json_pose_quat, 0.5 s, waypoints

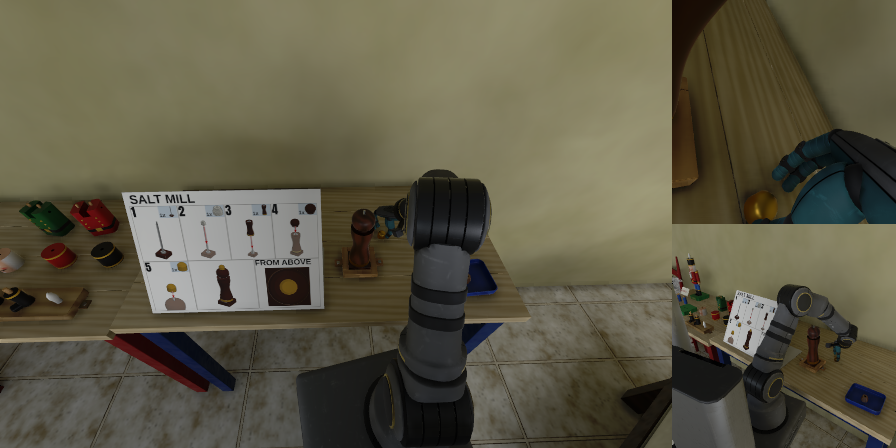R 505 -118 827, 0 0 -100, 91 41 0, 35, tips 13 16 105, 20 64 105, 5 64 105. Base. Camera 17 140 1446, 65 -16 -74, -23 -97 0
{"arm": {"position": [0.505, -0.118, 0.827], "rotation": [0.000, 0.542, 0.840, 0.001], "gripper": 0.035, "thumb": [0.013, 0.016, 0.105], "index": [0.020, 0.064, 0.105], "middle": [0.005, 0.064, 0.105]}, "base": [0.000, 0.000, 0.000]}

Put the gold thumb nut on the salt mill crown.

{"arm": {"position": [0.505, -0.119, 0.816], "rotation": [0.001, 0.542, 0.840, 0.001], "gripper": 0.027, "thumb": [0.013, 0.020, 0.105], "index": [0.020, 0.059, 0.105], "middle": [0.005, 0.059, 0.105]}}
